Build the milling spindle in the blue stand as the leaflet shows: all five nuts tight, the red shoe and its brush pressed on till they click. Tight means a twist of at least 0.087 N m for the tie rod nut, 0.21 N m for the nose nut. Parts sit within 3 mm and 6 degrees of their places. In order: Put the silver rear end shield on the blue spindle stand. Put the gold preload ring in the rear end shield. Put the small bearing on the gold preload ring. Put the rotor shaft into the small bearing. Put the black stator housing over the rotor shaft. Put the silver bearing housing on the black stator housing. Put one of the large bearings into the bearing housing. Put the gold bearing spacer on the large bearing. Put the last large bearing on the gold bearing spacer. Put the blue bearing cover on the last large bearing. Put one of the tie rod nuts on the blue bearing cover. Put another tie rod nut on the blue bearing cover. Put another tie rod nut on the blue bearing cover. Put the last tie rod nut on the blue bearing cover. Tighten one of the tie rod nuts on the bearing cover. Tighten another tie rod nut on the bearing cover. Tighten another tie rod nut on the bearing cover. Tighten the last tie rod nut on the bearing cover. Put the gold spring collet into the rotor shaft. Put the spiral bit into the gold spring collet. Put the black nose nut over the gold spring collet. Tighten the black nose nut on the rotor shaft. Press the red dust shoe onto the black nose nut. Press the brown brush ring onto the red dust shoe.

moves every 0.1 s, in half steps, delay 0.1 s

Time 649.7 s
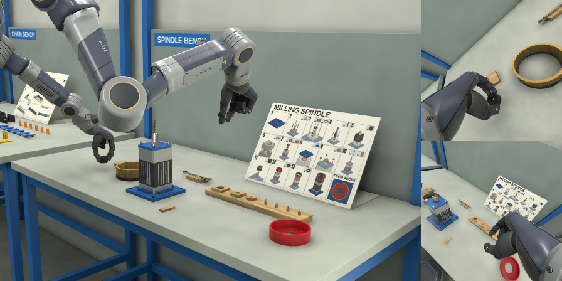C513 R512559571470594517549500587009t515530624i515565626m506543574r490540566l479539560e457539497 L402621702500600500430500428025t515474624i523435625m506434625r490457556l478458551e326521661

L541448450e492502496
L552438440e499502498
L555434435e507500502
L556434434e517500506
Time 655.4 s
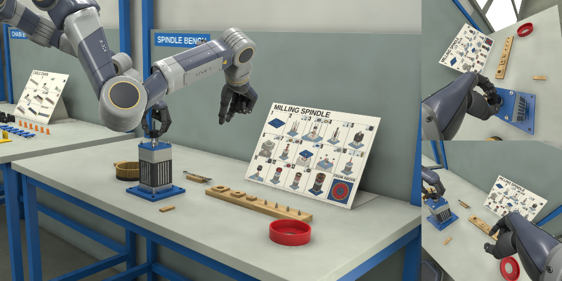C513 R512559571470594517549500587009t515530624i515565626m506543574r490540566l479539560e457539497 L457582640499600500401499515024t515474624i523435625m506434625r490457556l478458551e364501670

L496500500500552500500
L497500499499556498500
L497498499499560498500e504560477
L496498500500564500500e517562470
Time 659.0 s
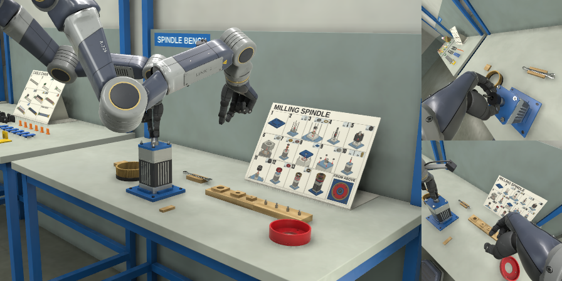C513 R512559571470594517549500587009t515530624i515565626m506543574r490540566l479539560e457539497 L457582640500600500530500405026t515474624i524434625m507433625r490460563l479461558e390530635

L497498499500534500500e479502523
L498498501500574500500r500500497l500500498
L496498501500594500500l500500498e427512555
L496498500499598498500t500488497m500506498r500499497l500500498
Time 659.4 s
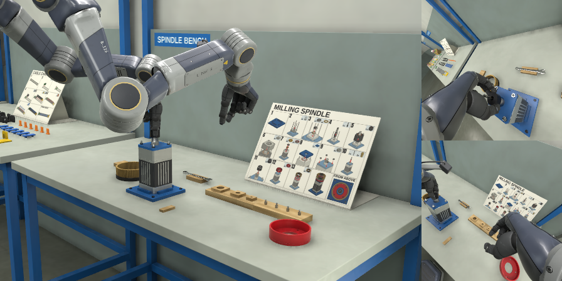C513 R512559571470594517549500587009t515530624i515565626m506543574r490540566l479539560e457539497 L458582640500600500495500400026t515474625i523434626m506433625r490460560l479461554e380532642

L495498498500600500500t500487497i499506498l500499498e418498554
L497498497500600500500t500486497i499507498m500507498
L499498498500600500500r499499498l500499499e428476553
L499498498498600501500l500499499
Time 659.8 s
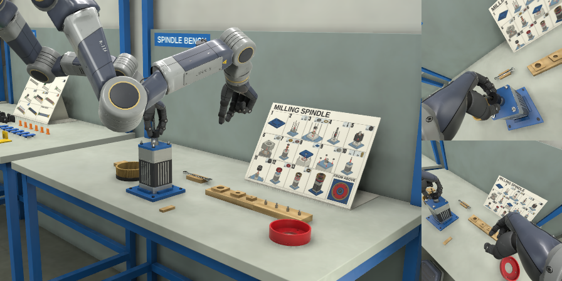C513 R512559571470594517549500587009t515530624i515565626m506543574r490540566l479539560e457539497 L457583640500600501435500424025t515474625i523434625m506434625r490459557l479460552e367531651

L497498497497596499500t499486496r499499499e458448552
L495500498497590499500
L496500500497582499500
L496498500498572501500
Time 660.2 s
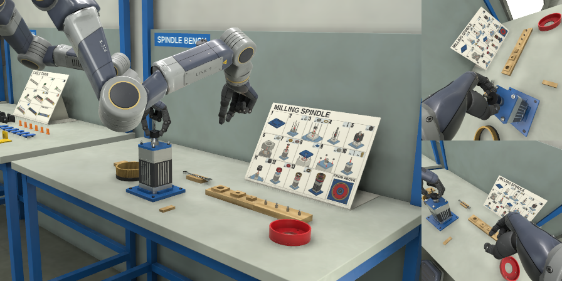C513 R512559571470594517549500587009t515530624i515565626m506543574r490540566l479539560e457539497 L457583639499600501400499494025t514473624i523434625m507433626r490458556l478459551e357517664

L496498500500566500500
L498498501498564501500
L498498501498566501500
L497498499499570498500
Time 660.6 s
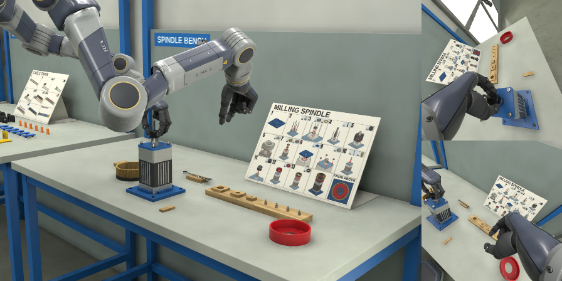C513 R512559571470594517549500587009t515530624i515565626m506543574r490540566l479539560e457539497 L457583640499600501410499543025t514473624i523434625m507433626r490458556l478459551e361513666

L497498499499578498500e546524474
L496498500500588500500t501491498i500505499m500506498r500499499
L495498498500576500500t500495499i500502499m500503499r500499500
L497498497500544500500t501500500i499500500m500501500r500501500
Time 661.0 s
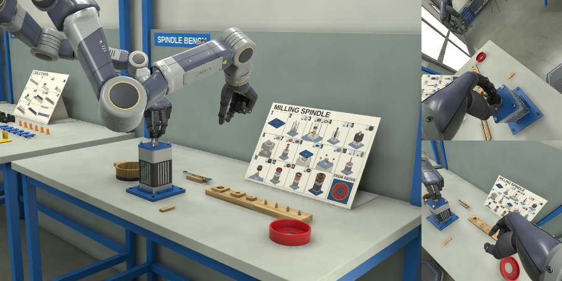C513 R512559571470594517549500587009t515530624i515565626m506543574r490540566l479539560e457539497 L457583640500600500450500586025t514474624i524434625m507433626r490458556l478459551e373515660

Lt500501500i500498500m500498500r500501500
L496498500500500500500t500502500i500497500m500497500
L496498500500482500500t500502500i500496500m500495500
L496498501500458500500t500503500i500495500m500495500r500501502l500501501
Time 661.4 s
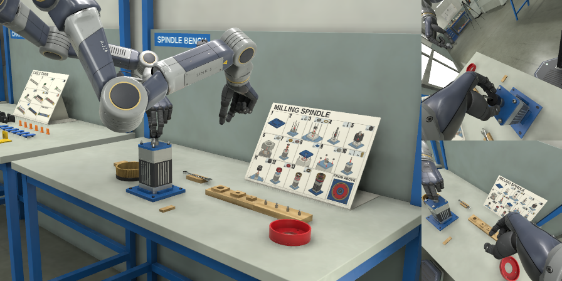C513 R512559571470594517549500587009t515530624i515565626m506543574r490540566l479539560e457539497 L457583639500600500460500592030t514477625i523433625m507432626r490458556l478459551e375515660

L496500501502438499500m500497500r500501504l501503503e445508518
L498500501502426499500t501501500l500502505
L498500501500422500500r500500506
L497498499500422500500l500500502e456518502
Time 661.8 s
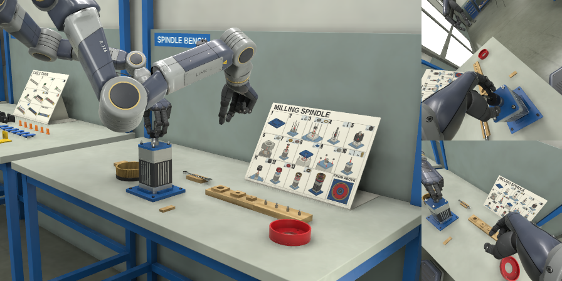C513 R512559571470594517549500587009t515530624i515565626m506543574r490540566l479539560e457539497 L457583640499600501426499567037t514479625i523428625m507427626r490460560l479461554e364516663

L499498496499424498500r500500504l501500502e461542482
L499498498499424498500
L500498500500420500500r500500502l501500502
L500498500500418500500l500500502
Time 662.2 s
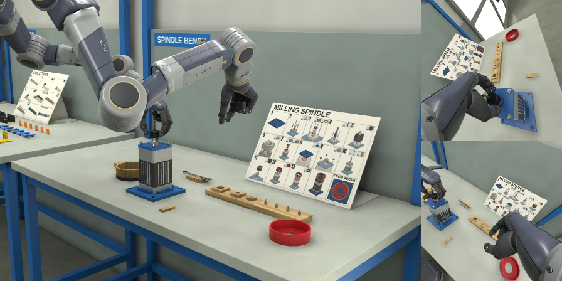C513 R512559571470594517549500587009t515530624i515565626m506543574r490540566l479539560e457539497 L457583639500600500400500509037t515479625i523428625m507427626r490460565l479461557e355525660

L499498503500412500500
L499500503502402499500
L499500503503396501500e557540442
L496502501501394502500
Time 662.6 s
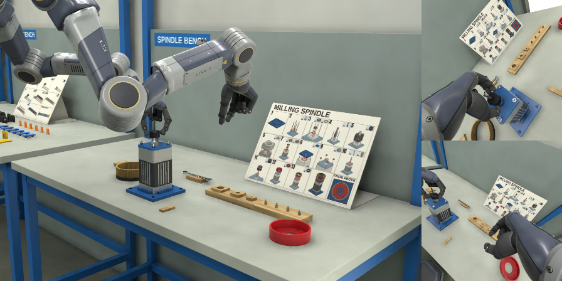C513 R512559571470594517549500587009t515530624i515565626m506543574r490540566l479539560e457539497 L458582640501600499418500443037t515479625i523428625m507427626r490460566l478461559e362536648

L494502502501392502500t500494500i500504500m500506500e588504454
L494502502501392502500
L496500501501394502500t500494500i500504500m500506500
L494500500501394502500t500499499i500504500m500506499e594472448
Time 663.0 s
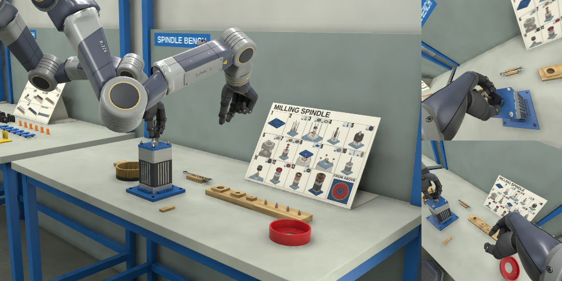C513 R512559571470594517549500587009t515530624i515565626m506543574r490540566l479539560e457539497 L458583640501600499483500401029t514476625i523431625m507432626r490460566l478461559e380536637

L493498498501416504500i500504500m500501499
L495498498501460502500i500504500
Lt501499500i500502500
Lt501494499m499504499
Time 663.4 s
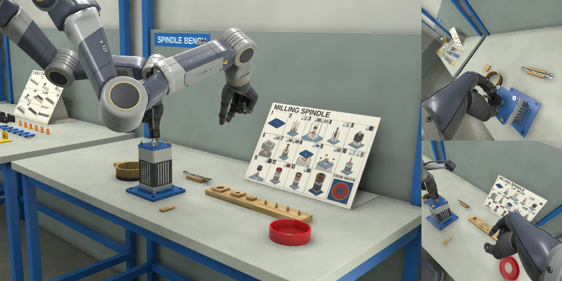C513 R512559571470594517549500587009t515530624i515565626m506543574r490540566l479539560e457539498 L458583640501600501530500405028t514477624i524434626m507433625r490460566l478461559e389532632

Lt502489498i499504499m499506499r500500497l501499498
Lt501491498i500503499m500504499
L497498499501506502500t501490498i499504498m500504499r500500497l501499497
L498500501500540500500r500500497
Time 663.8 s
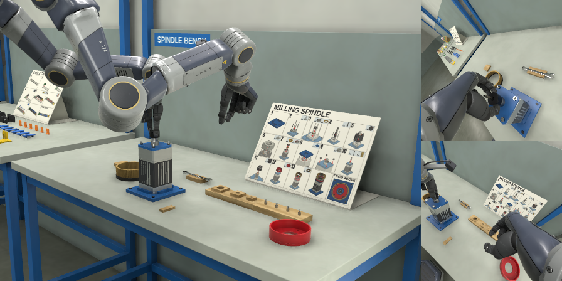C513 R512559571470594517549500587009t515530624i515565626m506543574r490540566l479539560e457539497 L457583640500600500530500404026t514475624i524434625m506435625r490460563l479460557e389532632

L498500501500578500500l500500498
L496498500500596500500t501490498i500505499m500505498r500500497l500500498e420520549
L496498500500600500500t500489498i500506499r500500497l500500498
L497500499500600500500t500488497m500506498l500499498e417508546
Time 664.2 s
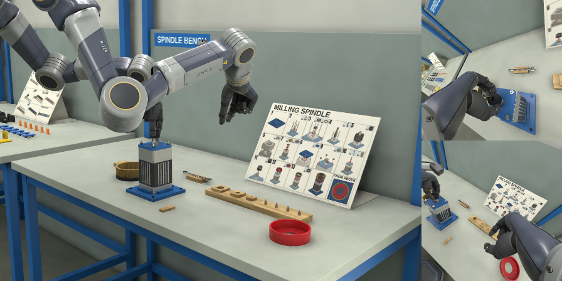C513 R512559571470594517549500587009t515530624i515565626m506543574r490540566l479539560e457539497 L457583640500600500473500404025t515475624i524434625m506435625r490460560l479460555e373537641

L499500496500600500500t499488497r500499497l500499498
L497498497498600501500l500499498e428486546
L497498497498600501500l500499498
L497500497499596498500r500499499e458456554
